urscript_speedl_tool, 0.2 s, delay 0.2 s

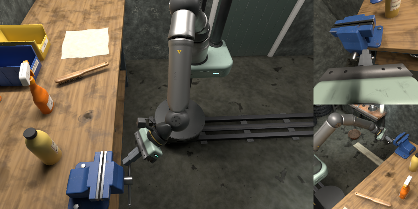R -92 667 267, -73 56 -39, -33 21 92, 0. Camera 1642, 1 79 61, 100 -1 0

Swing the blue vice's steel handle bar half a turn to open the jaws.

speedl(in_tool([0.014, -0.001, -0.030, 0.00, 0.00, 0.00]), a=5)
rq_move(255)
